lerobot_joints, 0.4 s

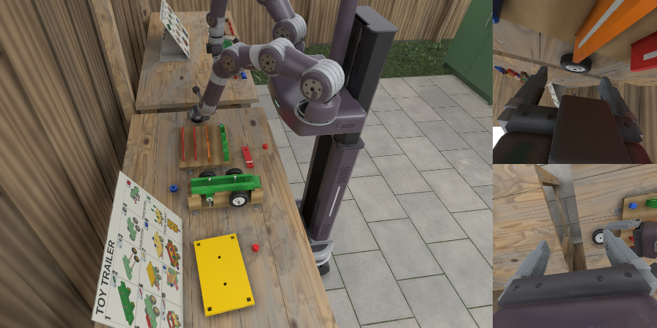R joints 41 37 3 122 0 17 -41, 318 -414 982, 0 0 -100, 0 100 0, 94. L joints -46 80 16 60 -51 -27 -154, 418 -291 815, 18 -70 -70, 97 25 0, 94. Torso joints 807. Base. Camera 418 981 1693, -13 -71 -69, -99 15 3
{"right_j1.pos": 41.1, "right_j2.pos": 37.5, "right_j3.pos": 2.9, "right_j4.pos": 122.4, "right_j5.pos": 0.1, "right_j6.pos": 16.8, "right_j7.pos": -41.1, "right_grip.pos": 100, "left_j1.pos": -45.6, "left_j2.pos": 80.1, "left_j3.pos": 16.5, "left_j4.pos": 59.5, "left_j5.pos": -50.9, "left_j6.pos": -27.4, "left_j7.pos": -154.2, "left_grip.pos": 100, "t1.pos": 807.0, "forward.pos": 0.0, "left.pos": 0.0, "turn_left.pos": 0.0}

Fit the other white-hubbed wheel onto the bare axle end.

{"right_j1.pos": 41.1, "right_j2.pos": 37.5, "right_j3.pos": 2.9, "right_j4.pos": 122.4, "right_j5.pos": 0.1, "right_j6.pos": 16.8, "right_j7.pos": -41.2, "right_grip.pos": 100, "left_j1.pos": -46.3, "left_j2.pos": 85.3, "left_j3.pos": 12.9, "left_j4.pos": 55.3, "left_j5.pos": -54.2, "left_j6.pos": -25.6, "left_j7.pos": -149.8, "left_grip.pos": 100, "t1.pos": 806.9, "forward.pos": 0.0, "left.pos": -0.1, "turn_left.pos": 0.0}
